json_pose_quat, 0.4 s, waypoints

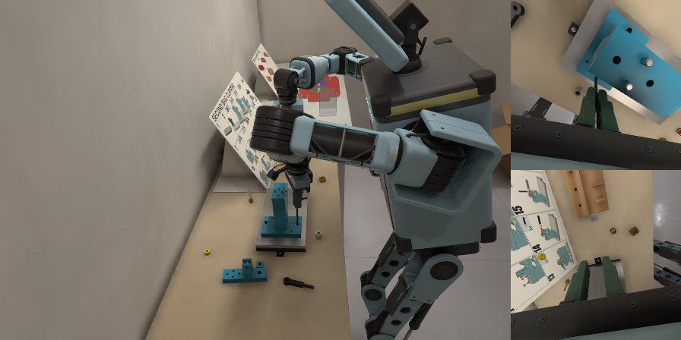R 368 -338 221, 0 -1 -100, -100 0 0, 21. L 326 11 138, 5 0 -100, 34 -94 1, 5. Base. Camera 244 966 851, 18 -84 -52, -98 -14 -11
{"right": {"position": [0.368, -0.338, 0.221], "rotation": [0.003, 0.706, -0.708, 0.001], "gripper": 0.021}, "left": {"position": [0.326, 0.011, 0.138], "rotation": [0.002, 0.984, 0.175, 0.023], "gripper": 0.005}, "base": [0.000, 0.000, 0.000]}

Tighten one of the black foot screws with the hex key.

{"left": {"position": [0.327, 0.010, 0.134], "rotation": [0.009, 0.940, 0.341, 0.021], "gripper": 0.000}}
